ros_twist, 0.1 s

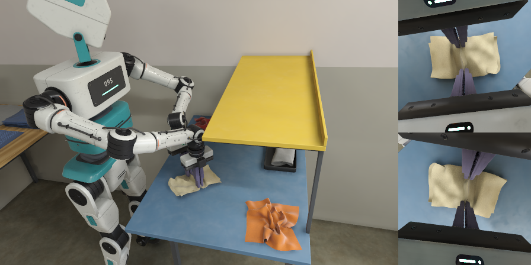R 476 21 17, -3 2 -100, 60 80 0, 4. L 403 75 16, 18 -14 -97, -59 -81 1, 3. Base. Camera 887 -815 841, -36 77 -52, 92 37 -9

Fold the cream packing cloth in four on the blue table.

right_twist: {linear: {x: 0.004, y: 0.000, z: 0.028}, angular: {x: 0.00, y: 0.00, z: 0.00}}
right_gripper: {position: 0.007}
left_twist: {linear: {x: -0.005, y: 0.003, z: 0.028}, angular: {x: -0.03, y: -0.03, z: 0.00}}
left_gripper: {position: 0.000}
cmd_vel: {linear: {x: 0.000, y: 0.000}, angular: {z: 0.00}}
